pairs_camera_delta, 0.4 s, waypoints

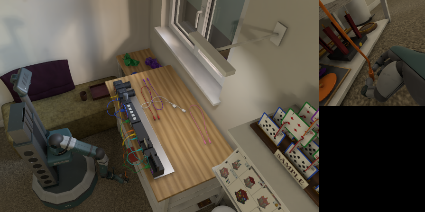R -304 680 2399, 67 -9 73, 53 75 -40, 10, tips 18 29 107, 18 65 108, 6 44 74. Base. Camera 2351, 4 -66 -75

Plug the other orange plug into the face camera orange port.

position x=-1 y=+0 z=+0 rotation rx=-0.1 ry=+0.0 rz=+0.1 grip=-5 thumb thumb_x=+0 thumb_y=+3 thumb_z=-1 index index_x=+0 index_y=-3 index_z=-2 middle middle_x=+0 middle_y=+0 middle_z=-1 | base forward=+0 left=+0 turn_left=+0.0
